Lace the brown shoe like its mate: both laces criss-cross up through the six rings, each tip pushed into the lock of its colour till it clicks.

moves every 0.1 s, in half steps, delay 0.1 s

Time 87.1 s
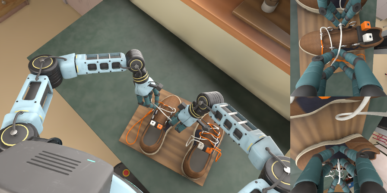C568 R515731314452587490447463423000t518494632i519508631m481510631r481489631e572653255 L491727334524586455444474421000t518505632i519494633m481496632r481508632e405665340

Rt500503498i500496498m500494498r500506498
Rm500493498r500506498
hold
Rt500503499
hold
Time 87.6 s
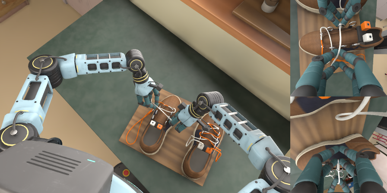C568 R515731314452587490447463423000t518495631i519508631m481508631r481491631e572653255 L491727334524586455444474421000t518505632i519494633m481496632r481508632e405665340

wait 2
Lt500498498i500505497m500503498r500496498
Lt500504498i500498497m500496498r500502498
Lt500507499i500494498m500492499r500505499
Lm500493499
hold
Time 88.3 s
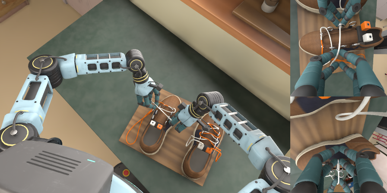C568 R515731314452587490447463423000t518495631i519508631m481508631r481491631e572653255 L491727334524586455444474421001t518509631i519492631m481492631r481509631e405665340

hold
hold
Ri500497498
hold
R501500498501500498500
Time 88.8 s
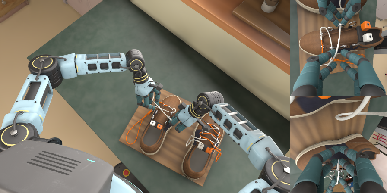C568 R515731314452587490447463423000t518495631i519508631m481508631r481491631e572653255 L491727334524586455444474421008t518512631i519488631m481487631r481512631e405665340

R503498497497500495500t500502499e495488511
R506494493492498490500e491482518
R511490489484496481500
R514486485480492474500
R519484482475490469500
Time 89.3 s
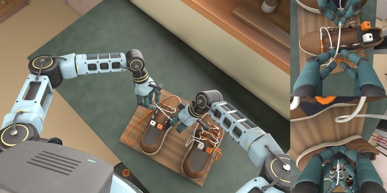C568 R517731313457589487446463424000t518495631i519508631m481508631r481491631e571651257 L491727334524586455444474421009t518512631i519488631m481487631r481512631e405665340

R521480483476490467500
R525480482477492469500
R526480480479492472500
R528484479481492476500 L498494499
R528484480483492477500 L499486502
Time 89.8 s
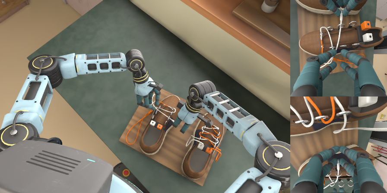C568 R521727309476593470443462427000t518495631i519508631m481508631r481491631e566645263 L491727334524586455444474421008t518512631i519488631m481487631r481512631e405665340

R525480484480490474500 L498474508
R523474490477488469500 L497464512e502480507
R522468495478482465500 L498454514
R522460504487478470500 L500440516t500504500i500496500m500497500r500504500
R524452511506470479500 L505418520
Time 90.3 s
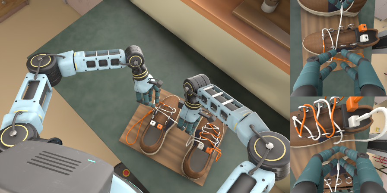C568 R527723307496590456441463428000t518495631i519508631m481508631r481491631e561641269 L491722336524586455444474421008t518512631i519488631m481487631r481513631e404662341

R526444517523462492500i500497499 L509404519499498498500m500497500
R531440523537454501500 L510410511498494493500
R530438527545450508500 L510426501497490489500
R531436531547450508500 L510444494498488485500
R527434532549450511500 L509454490496486482500
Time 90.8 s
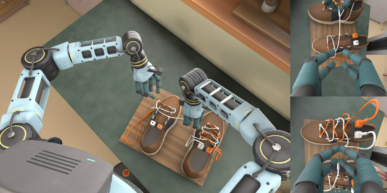C568 R533713311513595471460478411000t518495631i519508631m481508631r481491631e564633265 L492706339528585455446475420016t518516631i519484631m481484631r481516631e403657342

R525438531549450511500 L507460489496484482500
R520444526549448511500 L507462487494484482500
R515452521551448511500 L506464485494484482500
R512458516551448511500 L506464485494484482500
R509460515551450511500 L508464486496484482500
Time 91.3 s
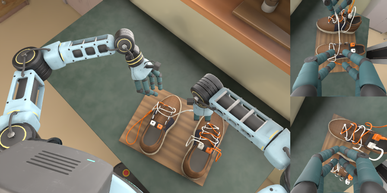C568 R538701318509599509495509401000t518495631i519508631m481508631r481491631e573627250 L494698338542580456452479415016t518516631i519484631m481484631r481516631e397656342

R507460514549450511500e533510416 L507464487496484482500
R505460514549450511500e529516415 L507462487494486482500
R503460513549450511500 L507464487494486482500
R503460513551450511500 L507464487494484482500
R501460513551450511500 L508464486494484482500
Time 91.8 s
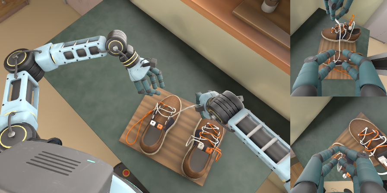C568 R539693322493590542526543413000t518495631i519508631m481507631r481491631e580630233 L496690335556572459459482411016t518516631i519484631m481484631r481516631e391656340

R501458513551448511500 L507464487494484482500
R499456512551448511500 L507464487496486482500
R501454513551448511500 L507464487496484482500
R501454513552450507500 L510466484496484482500
R499450510553454502500 L515468481494484482500e483492495
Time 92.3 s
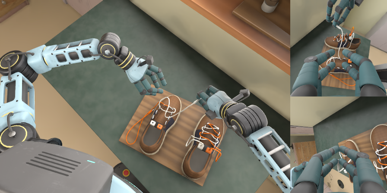C568 R538685325467570563547570446000t518495631i519508631m481507631r481491631e582637219 L499683333568564464466483407016t518516631i519484631m481484631r481516631e386656339

R497448505553458493500 L521470476495486480500e486494496
R492444498556460484500 L523474475495486480500e490496497
R489444493556462477500 L524476473497484481500e497502497
R486444490557464472500 L526476472496484482500
R487444488558466470500 L527476470494484482500
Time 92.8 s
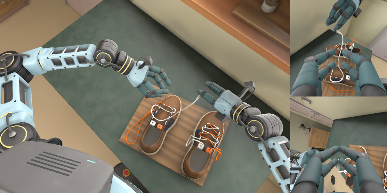C568 R538674326449548572561578491000t518495631i519508631m481507631r481491631e582642212 L503677329579553470475484405016t518516631i519484631m481484631r481516631e383655338

R485446486558466470500 L526476472494484482500
R486448484558466470500 L526478472494484482500
R484452481557466472500 L526476472496484482500
R484454481557466472500 L528476472497484481500
R483458479558466470500 L529476470497486481500
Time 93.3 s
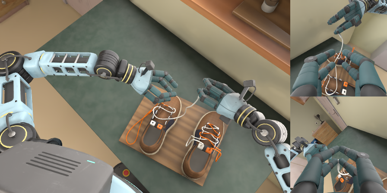C568 R535663324441531574573559534000t518495631i519508631m481507631r481491631e581644208 L509673324588543478484483403016t518516631i519484631m481484631r481516631e384655338

R485462477558466470500 L527476470495486480500
R485466477558466470500 L527476470494486482500
R485470477555468473500 L526476472496486482500
R487476480545474479500 L521480476496488484500
R491484485533480484500i500496499 L515484483497490489500
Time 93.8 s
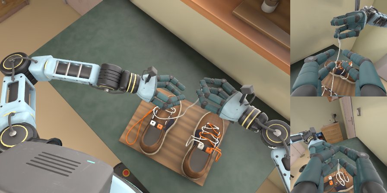C568 R532655320429517568570524567000t518495631i519508631m481507631r481491631e581647206 L515668319594531486491482402016t518516631i519484631m481484631r481516631e388659339

R494490490
R495494495510494494500
hold
hold
hold
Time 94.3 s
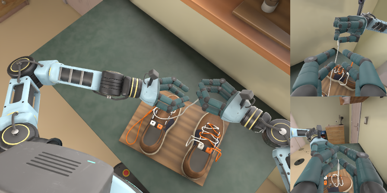C568 R531653318424513564565508575000t518495631i519508631m481507631r481491631e581648206 L517666317596526490495481402016t518516631i519484631m481484631r481516631e390663338

hold
hold
hold
L496500499
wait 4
L507500498
L518502496502500501500
L535506495
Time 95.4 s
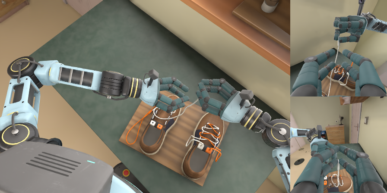C568 R531653318424513564565508575000t518495631i519508631m481507631r481491631e581648206 L517666317596526490495481402016t518516631i519484631m481484631r481516631e390663338

R499500498 L545508495
L545510493501500502500
L539508494
Ri500497499 L528506495
L518504496
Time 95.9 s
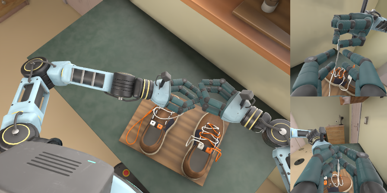C568 R531653318424513564565508575000t518495631i519508631m481507631r481491631e581648206 L526668316596527490495482402016t518516631i519484631m481484631r481516631e399666339

L509502498
hold
hold
Ri500497498 Lt500494500i500506500m500505500r500494500
hold
Lt500494500i500506500m500505500r500494500
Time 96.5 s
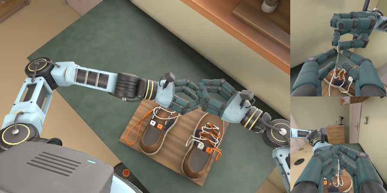C568 R531653318424513564565508575000t518495631i519508631m481507631r481491631e581648206 L528668316596528490495482402014t518515631i519485631m481485631r481516631e402667339

Ri500497499 Lt500494500i500506500m500505500r500494500
Lt500494500i500506500m500505500r500494500
Lt500499500i500501500m500505500r500494500
Lt500500499i500501499m500505500r500494500
Lm500506499r500493499
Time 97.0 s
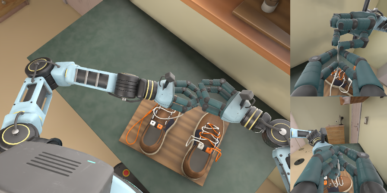C568 R531653318424513564565508575000t518495631i519509631m481508631r481491631e581648206 L528668316596528490495482402003t518509632i519490633m481491632r481507632e402667339

Lm500507499
Lt500498499i500503499r500495498
Lt500495498i500508497m500509496r500490495
hold
hold
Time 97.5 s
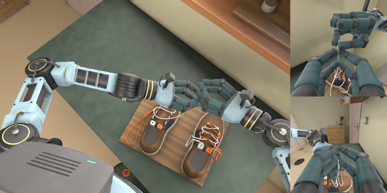C568 R531653318424513564565508575000t518495631i519509631m481507631r481491631e581648206 L528668316596528490495482402003t518509631i519490632m481492633r481507633e402667339

Lr500491496
hold
Ri500496499
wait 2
Rt500501499i500497499m500496499r500504499 Lt500495498m500509496r500490495
Rt500496499i500501499m500500499r500501499
Rt500492500i500505500m500505500r500497500 Li500508497m500510495
Rt500491500i500506500m500506500r500496500 Lr500489495
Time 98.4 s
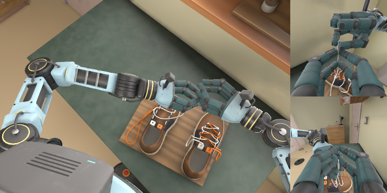C568 R531653318424513564565508575000t518493630i519509630m481508631r481490631e581648206 L528668316596528490495482402002t518509631i519491632m481492632r481506632e402667339

Rt500494501m500506500r500496500
Rm500503500 Lt500495498
hold
Lt500494498i500509496m500511495
R501498496
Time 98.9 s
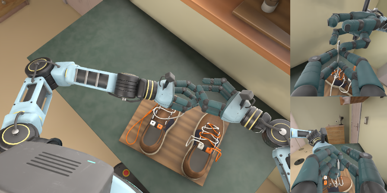C568 R531653318424513564565508575012t519485631i519514631m481514631r481486631e581648206 L528668316596528490495482402001t518509631i519491631m481492632r481506632e402667339

R504496493 Lr500488495
R514494485
R525492476498500499500 L499496498m500512495
R531502469493502494500t500495500i500505500m500505500r500495500 L501490498e505486505
R528522466487502486500 L503482497i500510496e509484506
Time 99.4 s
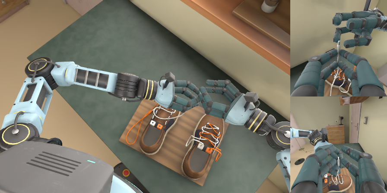C568 R534653315424514564565509575013t519485631i519514631m481514631r481486631e580647204 L528668316596528490495482402001t518508631i519491631m481492632r481506633e402667339

R519544468477504477500 L505476497r500488494
R512566472468506471500t500499500 L507474498
R506578477465508468500 L506474500
R501582480464508466500 L504478499t500493497m500513494r500487494
R493576488469506469500 L502482499i500511495
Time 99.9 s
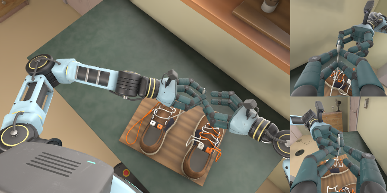C568 R538664310431536562569511571022t519481631i519519631m481519631r481481631e579645199 L530664316596528490495482402001t518508631i519491631m481492632r481505632e404664341

R484564500477506477500
R474550514485504486500
R467540524e510510540
R466530526e509508537 L496498499
R472522521e506506531
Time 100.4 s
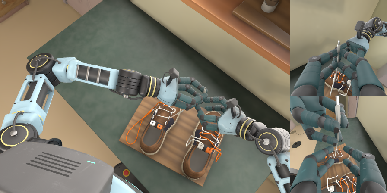C568 R534676311438553558573512567022t519481631i519519631m481519631r481481631e580646203 L530662316596528490495482402001t518508631i519491631m481492632r481505632e405663341

R480514513t500506500i500496500m500495500r500505500e505502522
hold
Rt500506500i500496500m500495500r500505500
Rt500506500i500496500m500495500r500505500
Rt500506500i500496500m500495500r500505500
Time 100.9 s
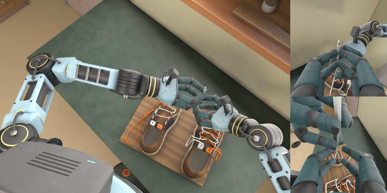C568 R531679314438553558573511567012t519487631i519515631m481514631r481486631e581647207 L530662316596528490495482402001t518508631i519491631m481492632r481505632e405663341

Rt500506500i500496500m500495500r500505500
Rt500506500i500496500m500495500r500505500
Rt500506499i500496500m500495500r500505500
Rt500506499i500496500m500495500r500505500
Ri500495500m500495500r500505500
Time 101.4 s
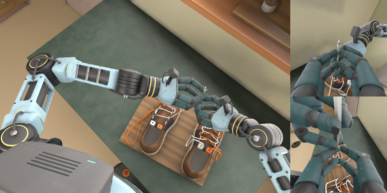C568 R531679314438553558573511567000t519495632i519511631m481507631r481492631e581646207 L530662316596528490495482402001t518508631i519491631m481492632r481505632e405663341

Ri500494500m500494500r500506500
Rt500502499i500493499m500493499r500507499
Ri500492499
Rt500506498i500493497m500492496r500508496
Ri500493497
Rr500508496
Rt500503498i500495497m500495497r500506497
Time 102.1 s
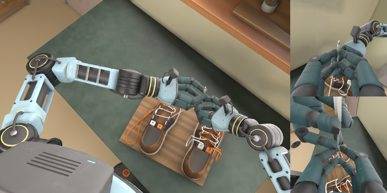C568 R531679314438553558573511567000t519496632i519510633m481506632r481494633e581646207 L530662316596528490495482402001t518508631i519491631m481492632r481505632e405663341

Rt500496499i500500498m500503498r500498498
Rt500489499i500506499m500509499r500491499
Rt500488499i500507499m500510499r500489499
hold
hold
Rr500498500
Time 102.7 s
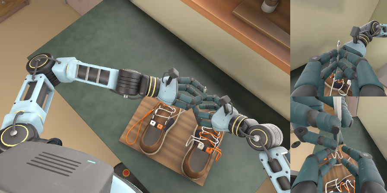C568 R531679314438553558573512567015t519484631i519516631m481515631r481485631e581647207 L530662316596528490495482402001t518508631i519491631m481492632r481505632e405663341

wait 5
R501496498
R507492496
R517484490
R529478485t500502500i500498500m500498500r500503500
R530480487498498499500i500496499m500496499r500505499
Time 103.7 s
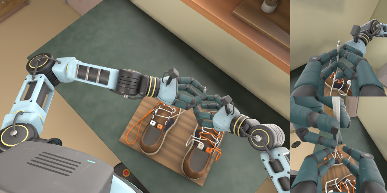C568 R533678313438553558573512567018t519483631i519517631m481517631r481483631e581646206 L530662316596528490495482402001t518508631i519491631m481492632r481505632e405663341

R525488492494494498500t500501500i500499500m500499500r500502500 L497498497500502500500
R505508503488490497500t500502499i500497499m500497499r500503499 L494500492502506499500
R485530517481486495500t500501500i500500501m500500501r500500501 L490504483506512500500
R468548527475484493500t500502500i500497499m500497499r500503499 L483508469511520499500
R458560532473482493500m500497499r500503499 L478510457515530500500
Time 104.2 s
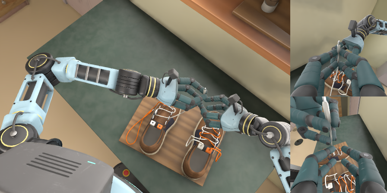C568 R536677312436557552570514570012t519485630i519514631m481514631r481487631e581646208 L530662315595528488492483402001t518508631i519491631m481492632r481505632e405662341

R454564533471480492500t500500501i500500501m500501500r500499500 L473510445519538499500
R452566535471480492500i500501501m500501501 L471510438521542499500
R450568534472480490500m500502501 L469512436521544499500
R450568534472480490500 L472512435521544499500
R450568534472480490500 L472512435521544499500e505484503
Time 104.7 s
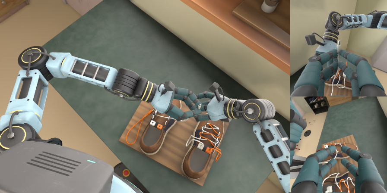C568 R528691319433568531561526575012t519486632i519514631m481514631r481487631e581650227 L525665304590530469469495405001t518508631i519491631m481492632r481505632e402655343

R452568533472480490500 L472510433521544499500e512502501
R451566528473482491500 L475508438519542499500e515514500
R451562522477484494500 L479506445515536498500e517520498
R453556512485488496500 L484504459511526499500e513514499
R453550504 L491502473506516500500
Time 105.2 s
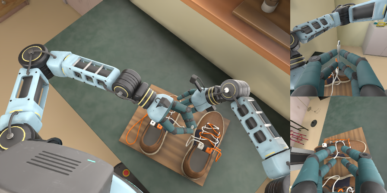C568 R519704325434575507552538576012t519486632i519514631m481514631r481486631e575654248 L520667292579535449444508418001t518508631i519491631m481492632r481505632e404654343

R455548497497498497500 L494502484
R456544493 L498500491502504501500
R457542491
R459540489
R465534491 L498500499
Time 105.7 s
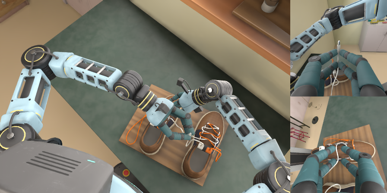C568 R510714325435576502550541576012t519486632i519514631m481514631r481486631e571658253 L519668289575536445438510422001t518508631i519491631m481492632r481505632e405655343

R473524493e491508512
R483516495e494502509
hold
hold
hold
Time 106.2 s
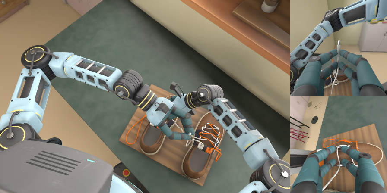C568 R505720325435576503551540576012t519486632i519514631m481514631r481486631e570660255 L519668289575536445438510422001t518508631i519491631m481492632r481505632e405655343

R499498498
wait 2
R494502498t500501499i500499500m500499500r500501500
R490506497
R484512498t500501500
R480516499
R480520497
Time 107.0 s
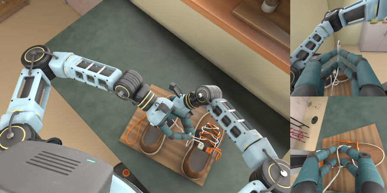C568 R504720325435576503551540576010t519487631i519513631m481513631r481487631e570660255 L519668289575536445438510422001t518508631i519491631m481492632r481505632e405655343

R483522493
R490520491
R494516492
hold
hold
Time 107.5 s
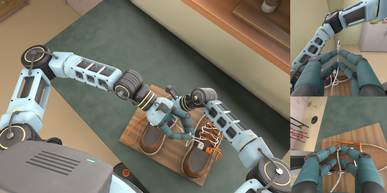C568 R501725324435576503551540576010t519487631i519513631m481513631r481487631e569662256 L519668289575536445438510422001t518508631i519491631m481492632r481505632e405655343

Rt500506500i500495500m500495500r500504500
hold
Rt500506500i500495500m500495500r500504500
Rt500505500i500495500m500495500r500504500
Rt500506500i500495500m500495500r500505500
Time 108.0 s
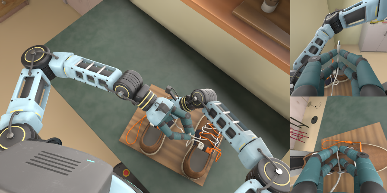C568 R501725324435576503551540576000t519492631i519508631m481509631r481490631e569662256 L519668289575536445438510422001t518508631i519491631m481492632r481505632e405655343

Rt500506500i500494500m500495500
Rt500506499i500493499m500494499r500506499
Rm500493499r500507499
Rm500495499r500508499
Rt500507497i500490496m500492497r500508497
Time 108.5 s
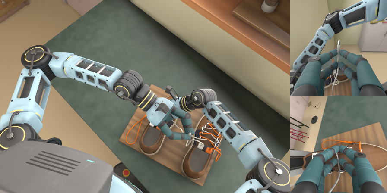C568 R501725324435576503551540576000t519495633i519508633m481507633r481490633e569662256 L519668289575536445438510422001t518508631i519491631m481492632r481505632e405655343

Rm500491496r500508496
Rr500508496
Rt500507497
hold
L499500498
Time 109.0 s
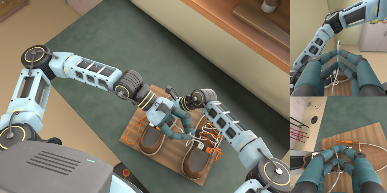C568 R501725324435576503551540576000t519496633i519507633m481507633r481490633e569662256 L519668289575536445438510422001t518508631i519491631m481492632r481505632e405655343

R496496499 L498504499
R492494498 L498510501
R488490499 L495516505
R486488498 L494518507
R486484498 L494518507
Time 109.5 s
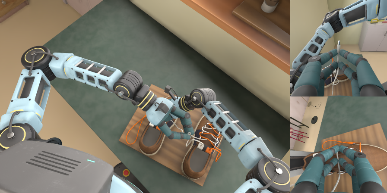C568 R500724324435576503551540576000t519496633i519507633m481507633r481490633e568662256 L518670290575536445438510422001t518508631i519491631m481492632r481505632e404656343

R485482500 L496518507
R487478503 L496518507
R489474503 L497516505
R491472504 L497514505
R492472506 L497510503
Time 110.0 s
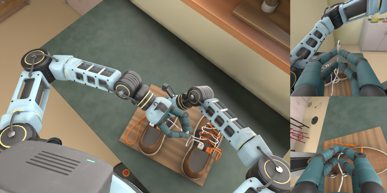C568 R498720324435576503551540576000t519496633i519507633m481507633r481490633e568661257 L518673291575536445438510422001t518508631i519491631m481492632r481505632e403659342

R496476509
R499482512
R507490514
R512496518 L499498498
R516502519
